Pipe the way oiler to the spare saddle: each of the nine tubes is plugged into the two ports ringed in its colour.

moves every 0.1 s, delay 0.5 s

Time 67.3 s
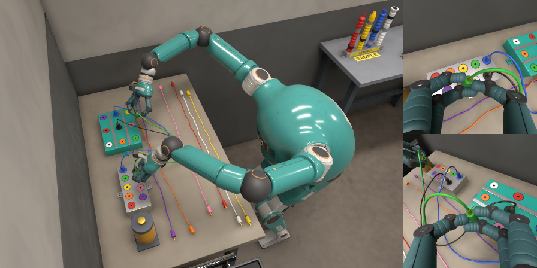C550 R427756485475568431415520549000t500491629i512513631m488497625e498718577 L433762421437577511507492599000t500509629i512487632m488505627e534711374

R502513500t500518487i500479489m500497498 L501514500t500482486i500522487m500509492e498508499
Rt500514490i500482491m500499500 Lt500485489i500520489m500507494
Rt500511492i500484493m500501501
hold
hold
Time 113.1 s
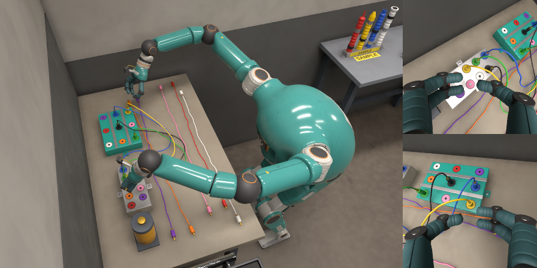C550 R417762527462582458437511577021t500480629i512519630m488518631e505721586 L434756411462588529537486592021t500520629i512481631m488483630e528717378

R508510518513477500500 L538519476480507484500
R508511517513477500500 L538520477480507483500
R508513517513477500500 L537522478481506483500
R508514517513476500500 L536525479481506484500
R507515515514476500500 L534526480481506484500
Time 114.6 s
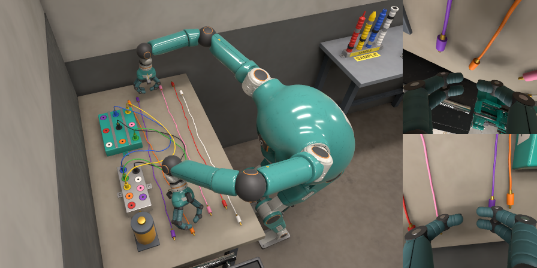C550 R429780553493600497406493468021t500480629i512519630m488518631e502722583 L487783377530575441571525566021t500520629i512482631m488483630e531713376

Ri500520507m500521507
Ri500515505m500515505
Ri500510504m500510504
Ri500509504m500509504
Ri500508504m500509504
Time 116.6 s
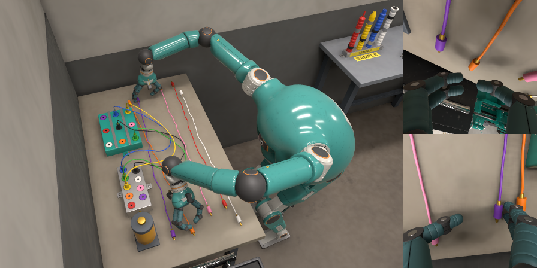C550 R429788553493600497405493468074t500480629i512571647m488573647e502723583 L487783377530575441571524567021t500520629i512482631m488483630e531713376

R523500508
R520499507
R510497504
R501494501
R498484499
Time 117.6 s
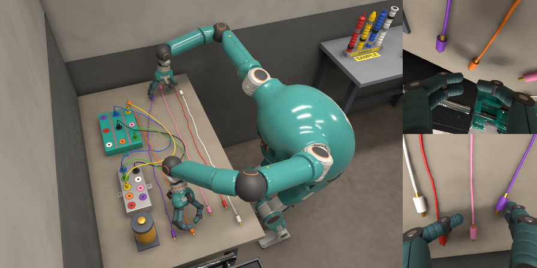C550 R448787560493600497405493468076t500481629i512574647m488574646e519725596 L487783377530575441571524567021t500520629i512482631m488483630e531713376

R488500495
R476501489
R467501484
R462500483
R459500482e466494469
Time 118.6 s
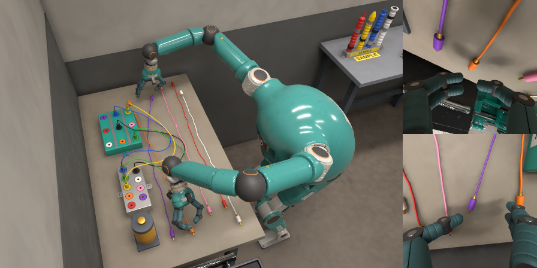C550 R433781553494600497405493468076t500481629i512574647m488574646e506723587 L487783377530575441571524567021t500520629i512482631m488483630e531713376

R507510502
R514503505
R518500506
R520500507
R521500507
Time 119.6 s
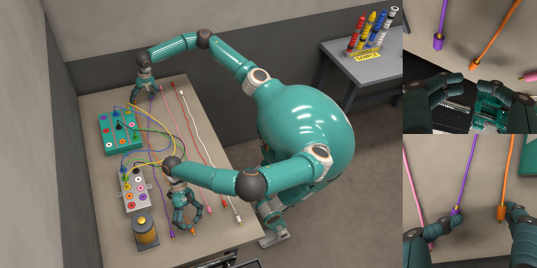C550 R428788550493600498405492468076t500481629i512574647m488574646e499724581 L487783377530575441571524567021t500520629i512482631m488483630e531713376

R497484499
R498476499
R500482500
hold
hold
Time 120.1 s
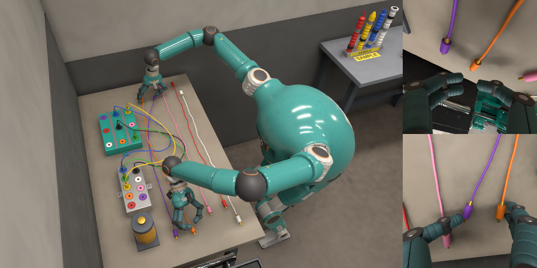C550 R435788552493600498405493468076t500481629i512574646m488574646e507724587 L487783377530575441571524567021t500520629i512482631m488483630e531713376

R499500500
hold
hold
hold
R497490498509504504500t500486504i500495500m500494500e496492494
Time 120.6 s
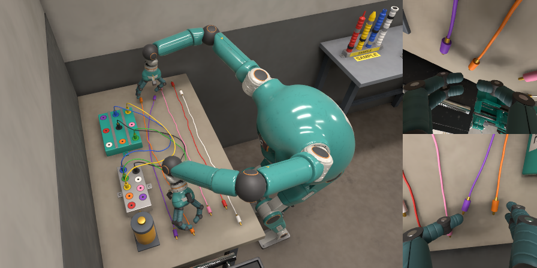C550 R435780552493600498405493468076t500481629i512574646m488574646e506723587 L487783377530575441571524567021t500520629i512482631m488483630e531713376

R493480495518509507500t500491500i500488500m500487500e490491488
R488477492521511509500i500488500m500488500e483491481
R484483493522511509500t500499498i500489500m500489500e479491475
R479490492522511510500i500489500m500488500
R477499492522511510500i500489500m500488500
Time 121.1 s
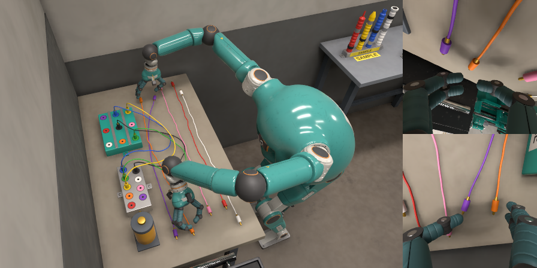C550 R435780552493600499405493469077t500480629i512574647m488574646e506723587 L487783377530575441571524567021t500520629i512482631m488483630e531713376

R480510492522511509500t500494507i500489500m500489500
R484518493521510509500t500488510i500489497m500488495
R490523496518508508500i500489493m500488491
R495523498513506506500t500494505i500487487m500487485
R499515499507503503500t500497503i500488487m500489489
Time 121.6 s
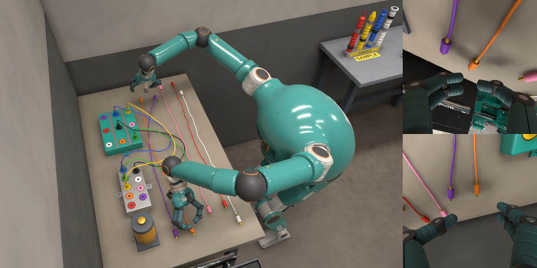C550 R426771549480589540402486485066t500471630i512555647m488554647e497718576 L487783377530575441571524567021t500520629i512482631m488483630e531713376

Ri500489491m500490493
Ri500490496m500490498
Ri500490499m500489499
Ri500495500m500495500
Ri500495500m500495500
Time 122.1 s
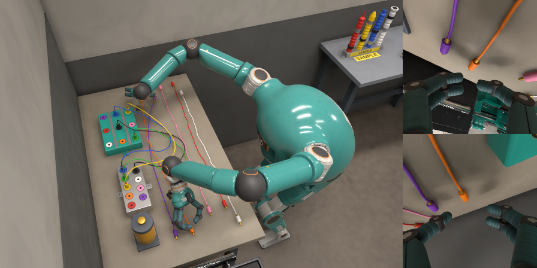C550 R420781548479569569403476494058t500459640i512535637m488533635e485722559 L487783377530575441571524567021t500520629i512482631m488483630e531713376

Rt500508496i500497499m500497499
Rt500521488i500491496m500491496
Rt500510489i500498500m500499500
Rt500509493
Rt500508498
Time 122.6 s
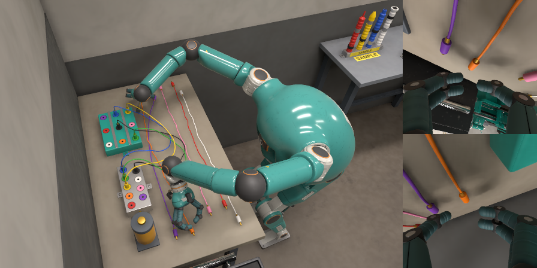C550 R420781548478568570403476494046t500458641i512522631m488521631e484723558 L487783377530575441571524567021t500520629i512482631m488483630e531713376

R499505501t500512495i500494497m500494497 L499505500
R499515502500501500500t500505499i500501500m500501500e497504496 L499515500
R499521502i500501501e496506495 L499520500
R500519501 L499519500
R500514501t500499501 L500513501
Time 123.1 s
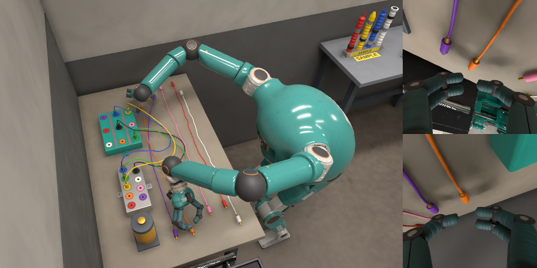C550 R420781548478568570403476494026t500474630i512518630m488517630e484723558 L487783377530575441571524567021t500520629i512482631m488483630e531713376

R500509500500500500500i500501500 L501509501
R500505500 L500505500
Lt500500501
Lt500500501
hold
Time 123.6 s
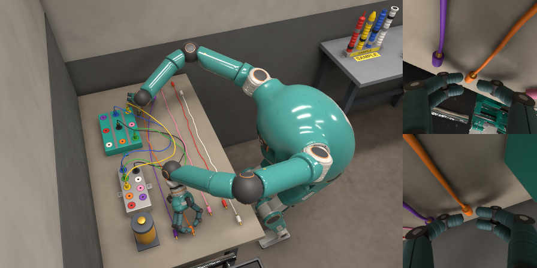C550 R420789548479568570403476495019t500481629i512517631m488518630e483725557 L487791377530575441570524567021t500520629i512482631m488483630e529717376

Rt500499501
Rt500505501i500495500m500495501 Lt500495501i500505500m500505501
R500501499 L499502500m500505500
R500500499i500495500m500495500 Lt500495500i500505500m500505500
R500501499t500504500i500495500m500494500 Lt500496500i500505500m500499500
Ri500495500m500494500 Lt500499500i500505500m500499500
R500502500t500498500i500499500m500495500 L500503500t500502500i500502500
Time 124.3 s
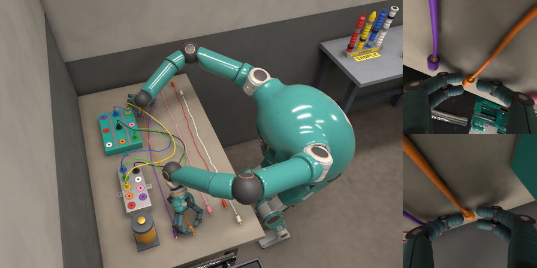C550 R420790548479568570403476495019t500482629i512518631m488518630e483726556 L487792377530575441571524567020t500519629i512482631m488483630e528718376

Rm500494499 Lt500493494i500507496m500508496
Rt500505497i500495498m500497498 L500503500t500484488i500514492m500515492
Rt500515491i500488494m500491494 Lt500479484i500519488m500519489
Rt500522484i500481489m500486489 L500502500i500520488m500512494
Rt500521483i500479486m500486489 Lt500481486i500522487m500508497
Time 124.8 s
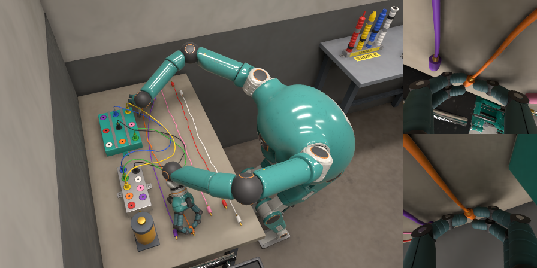C550 R420790548479568570403475495007t500487630i512514631m488509631e483726557 L487792377530575441570525567011t500514630i512487631m488485631e528718377

Rt500520484i500476485m500490493 Li500523487
Rm500490494 Lt500481486i500524486m500507497
Lt500480486i500525486m500507497
Rt500519485
hold
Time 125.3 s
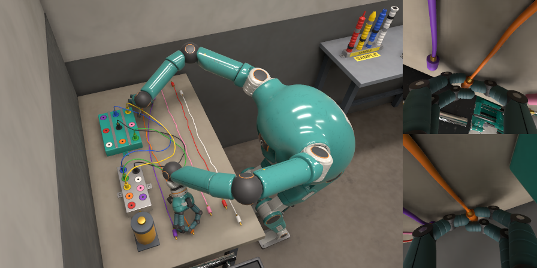C550 R420790548479568570403475495000t500491628i512514631m488499625e483726557 L487792377530575441570525567000t500509627i512486630m488500623e528718377

hold
Lt500481485i500526484m500507495
hold
hold
hold
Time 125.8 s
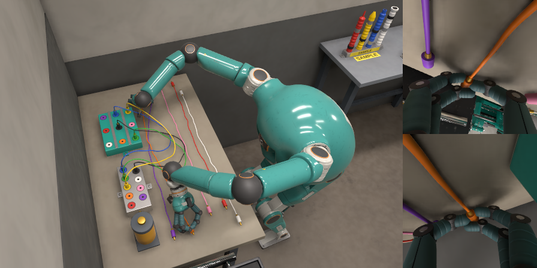C550 R420790548479568570403475495000t500492628i512514631m488497626e483726557 L487792377530575441570525566000t500508628i512486631m488502625e528718377

R499500500 L499501499
R498493504 L499494499
R497482509 L498484500501499500500
R496470514499501500500t500516489i500477486m500494495 L496473504505497506500t500482486i500525484m500505496
R495462517496502501500t500513491i500479488m500496496 L494469507509494512500t500485490i500523487m500503498
R494455515488505503500t500514491e513481515 L489470510512492516500t500488493i500520489m500501500
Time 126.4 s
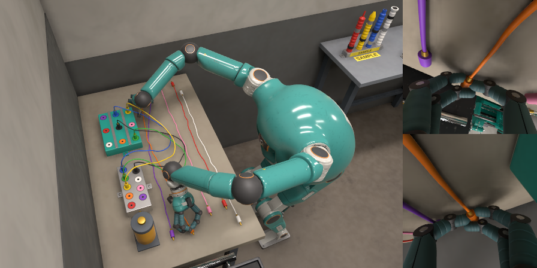C550 R420790548479568570403475495000t500492628i512514631m488497626e483726557 L487792377530575441571525566000t500508628i512486631m488502625e528718377

R493452508480509505500t500516489i500477486m500494495 L484474513513492518500t500489493m500500499
R493458491476511505500t500518486i500476484m500492493 L482478517514492518500t500486490i500521487m500502498
R494467472476510505500t500518487 L480481519514491518500t500484489i500523486m500504497
R494474459476510506500t500515490i500478486m500495495 L477483519514491519500t500487491i500521488m500502499e510493493
R495477455476510506500t500513492i500479488m500496497 L475485518514492519500t500491494i500518490m500499501e509494494
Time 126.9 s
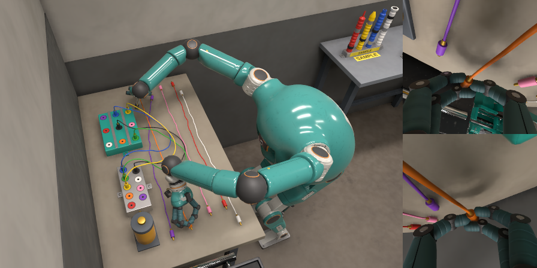C550 R418779553480570568403475497000t500491628i512514631m488497626e486722561 L485782379525581448565526571000t500509629i512486631m488502625e532713374

R497480455476510505500 L474487518514492518500t500492495i500517490m500498501
R497483454476510505500 L473488516514492518500
R496487453475510506500 L472490514514492518500
R496490453475510506500e500498500 L471492513514492518500
R496493453476510506500t500514490i500478486m500495495 L470493512514491519500
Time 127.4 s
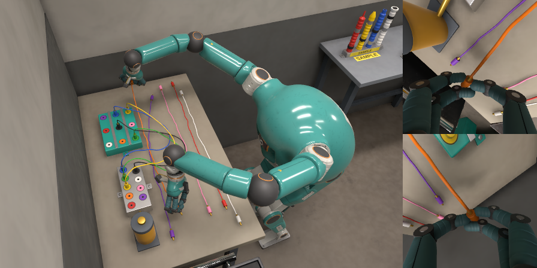C550 R415759544481591537408471525000t500492628i512514631m488497626e489715562 L474771389501596472544524586000t500509629i512486632m488501625e539708369

R496496451476510506500t500516489i500477485m500494494 L470494511514492519500t500491494i500518489m500500499
R497501451475509505500t500518487i500475483m500492493 L469496511514492518500t500488492i500520488m500502498
R497504452475509506500t500519486i500474482m500491492 L468497509514492518500t500486490i500522486m500504497
R497506452475510506500t500520486i500473482m500490492e501509509 L468497509514492519500t500489493i500520488m500502499
R497509452475510506500e500509507 L468498509514492519500t500487491i500522486m500503498
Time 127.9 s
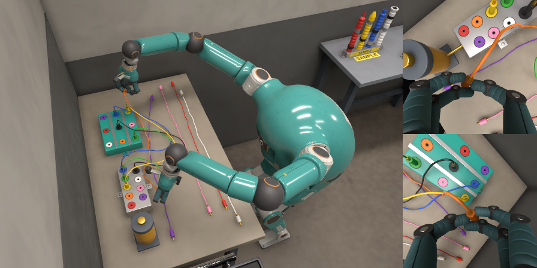C550 R413750518475597497418480553000t500492629i512514631m488497627e488714559 L458765398471596495524512596000t500509629i512486632m488500626e541709366

R497515454475510506500e499511506 L468500509514492519500t500484489i500523485m500505497
R497523460476510506500e499517508 L469505509513492518500t500482487i500525483m500507496
R499535475477509505500t500521481i500474484m500489491e501520513 L477516507513492517500t500480485i500527481m500508494
R501543490479508505500e504520517 L486526505511493515500t500481485
R502540497487504503500e502516511 L494529503507496509500t500480485i500528481m500508494
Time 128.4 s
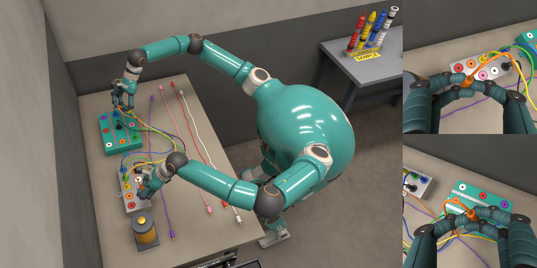C550 R411750490462584462431501572000t500492629i512514631m488497627e488718562 L440762404440579511507492599000t500509629i512486632m488501625e542714362

R502530499t500520483i500475485m500491492 L498524502t500483488i500526483m500506496
R501516500499500500500t500517486i500477488m500493494 L499513500t500486491i500524485m500503498
R501507500t500516488i500479489m500494495 L500506499t500489494i500521488m500501500
Lt500492496i500519489m500499501
Rt500514489i500480490m500495496 Lt500491495m500499500
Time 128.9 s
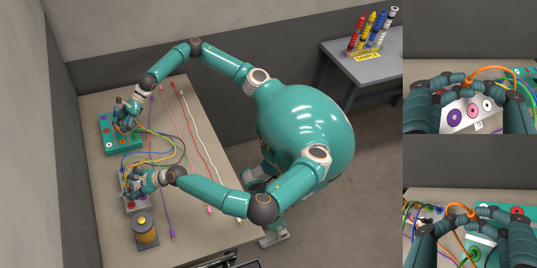C550 R409764473445558439443528578000t500492629i512515632m488497627e488726567 L426768408417553516499469595000t500508629i512486631m488502625e538724361

Rt500511492i500483492m500498498
Rt500510493i500483493
hold
Rm500498498
hold
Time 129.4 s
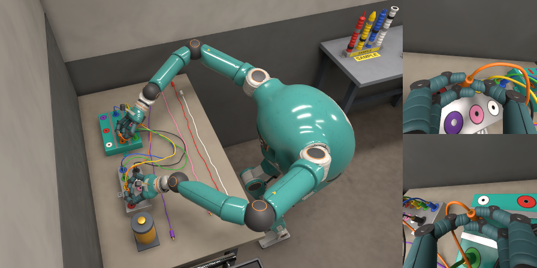C550 R410773472445555437444531577000t500492629i512515632m488497627e488729568 L426775409415550516499467594000t500509630i512486632m488501626e537730360

hold
hold
hold
hold
hold
hold
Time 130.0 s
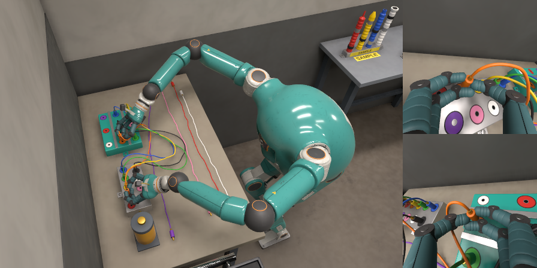C550 R410773472445555437444531577000t500492629i512515633m488498627e488729568 L425775408415550516499467594000t500509630i512486632m488501626e537730360

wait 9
Lt500491496i500519488
hold
hold
hold
R501503501 L501502500500500498500
R501505502 L502504499499500496500
R501505502 L502504499499500496500
R500505501 L501502500
R500505500 L500503500
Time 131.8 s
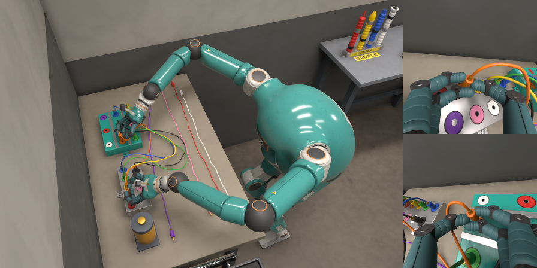C550 R410773472445555437444531577000t500492629i512515633m488498627e488729568 L425775408415550516499467594000t500509630i512487632m488501626e537730360

R500506500 L500506500
R500508500 L500508500
R500509500499500500500 L500508501e499501501
Rt500513491i500481491m500496497 Lt500490494i500520486m500501499
R500508501t500515488i500480489m500494495 Lt500488493i500522485m500503498
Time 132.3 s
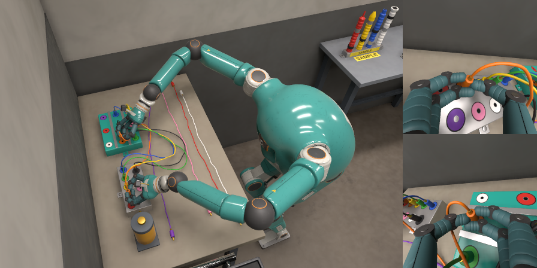C550 R410775473445555437444530577000t500492629i512515633m488498627e488730568 L426776408417554516497468595000t500509630i512487632m488501626e537728361

Rt500517487i500478488m500493494 L499506500t500485491i500524483m500505497
Rt500519484i500476486m500491492 Lt500483489i500525481m500506496
Rt500521482i500474484m500489491 Lt500481487i500527480m500507495
Rt500522481 Lt500479485i500528478m500508494
hold
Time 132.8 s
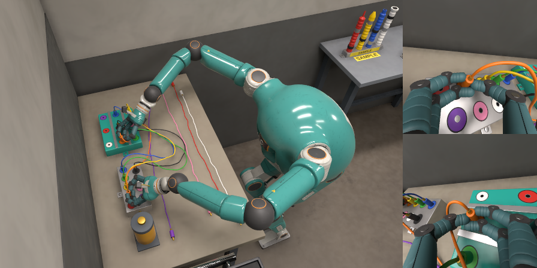C550 R410776473444554437443531576000t500492629i512514633m488497627e488731568 L426778408417553516498468595000t500509630i512487632m488501626e537729361

Li500529478
hold
hold
hold
R498507500500503497500 L500509500500497498500
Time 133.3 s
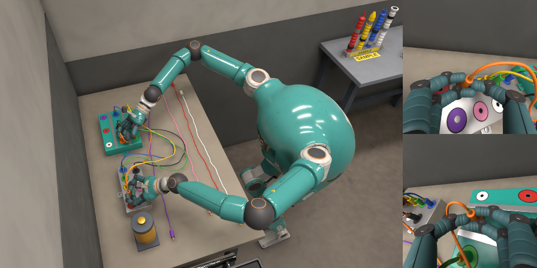C550 R410776473444554437443531576000t500492629i512515632m488496627e488731568 L426778408417553516498468595000t500509630i512486632m488503625e537729361

R498509500499504494500 L500512500500496497500
R498512501499498495500 L500514499499503498500
R499514502500491497500 L500514499500510498500
R499514502501491498500 L500514499500508498500
hold
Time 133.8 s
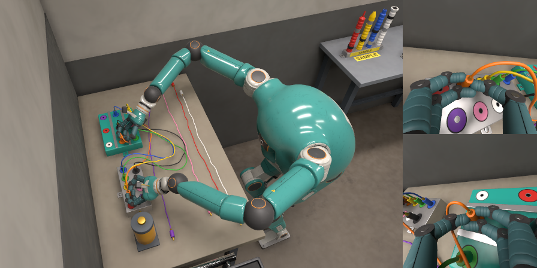C550 R410777473444554437444531577000t500492629i512515632m488496627e488731568 L426778408417553516497468595000t500509630i512486632m488503625e537729361

L500513499500501498500
hold
hold
hold
hold
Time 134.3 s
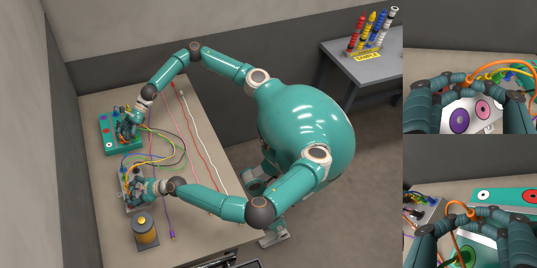C550 R410777473451555432439535572000t500492629i512514632m488496627e487733568 L426779408418554521504469595000t500509630i512486632m488503625e537728362

hold
hold
hold
hold
hold
Lt500480486i500529477
R499512501
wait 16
